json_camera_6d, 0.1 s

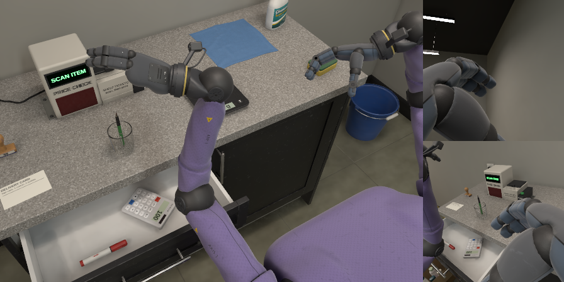R 267 -131 859, -47 88 10, -76 -46 45, 83, tips 17 -11 104, 26 92 107, 7 92 107. L -191 -146 747, -87 -6 49, 48 12 87, 83, tips 17 11 104, 26 -92 107, 7 -92 107. Camera 1790, 1 -67 -75
{"right": {"position": [0.267, -0.131, 0.859], "rotation": [-0.442, -0.134, -0.887, -0.765, -0.460, 0.451], "gripper": 0.083, "thumb": [0.017, -0.011, 0.104], "index": [0.026, 0.092, 0.107], "middle": [0.007, 0.092, 0.107]}, "left": {"position": [-0.191, -0.146, 0.747], "rotation": [0.108, -0.991, 0.080, 0.477, 0.122, 0.870], "gripper": 0.083, "thumb": [0.017, 0.011, 0.104], "index": [0.026, -0.092, 0.107], "middle": [0.007, -0.092, 0.107]}}

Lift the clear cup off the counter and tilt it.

{"right": {"position": [0.267, -0.131, 0.859], "rotation": [-0.442, -0.133, -0.887, -0.765, -0.460, 0.450], "gripper": 0.083, "thumb": [0.017, -0.011, 0.104], "index": [0.026, 0.092, 0.107], "middle": [0.007, 0.092, 0.107]}, "left": {"position": [-0.191, -0.147, 0.747], "rotation": [0.113, -0.991, 0.076, 0.476, 0.122, 0.871], "gripper": 0.083, "thumb": [0.017, 0.011, 0.104], "index": [0.026, -0.092, 0.107], "middle": [0.007, -0.092, 0.107]}}
